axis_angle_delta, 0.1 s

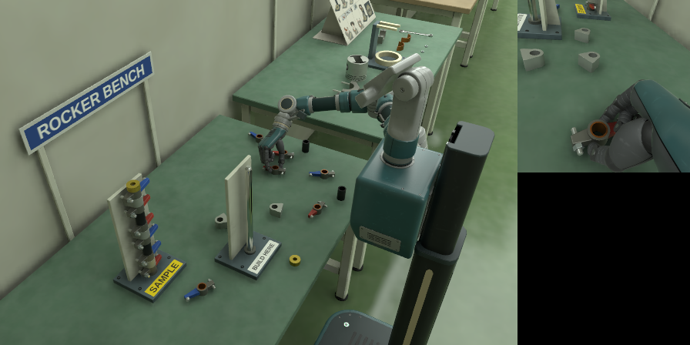R 499 -227 758, -36 32 -87, 49 86 12, 14, tips 15 26 125, 15 68 126, 6 44 74, -10 40 66, -21 39 59. Base. Camera -131 974 1825, 39 -67 -63, -87 -50 0

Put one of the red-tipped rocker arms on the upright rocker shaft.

position: 0.0 0.0 -0.1; gripper: 0.0; thumb: 0.0 0.9 -0.3; index: 0.2 -0.9 -0.3; middle: 0.0 0.0 -0.2; ring: 0.0 0.0 -0.2; little: 0.0 0.0 -0.2
base: 0.0 0.0 0.0
